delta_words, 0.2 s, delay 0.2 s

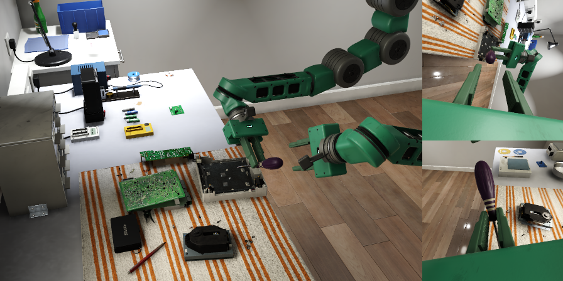R 113 733 1048, 30 51 -81, -86 -21 -45, 17. L 184 640 956, -49 57 66, -12 -79 60, 44. Camera 893, -1 53 85, 100 2 0

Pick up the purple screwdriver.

R right 0 tipaway 0 close 17 L left 39 down 48 away 51 tipaway 1 cw 1
